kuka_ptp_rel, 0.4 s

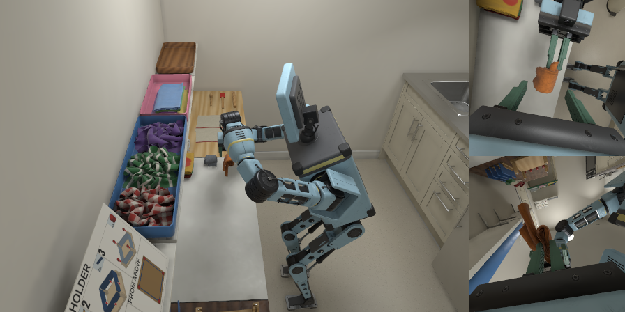R joints 73 38 -36 117 124 -42 134, 456 -35 348, 1 99 10, -100 0 2, 13. L joints 142 19 -78 87 116 -98 -14, 464 19 401, -1 -21 -98, -100 0 1, 75. Torso joints 384. Base. Camera 516 1232 1348, -5 -78 -62, -100 4 2

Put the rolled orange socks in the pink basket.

R: GRIP(11.3)
L: PTP_REL {A1 -1.68, A2 0.33, A3 -2.02, A4 2.71, A5 -1.36, A6 3.25, A7 0.77}
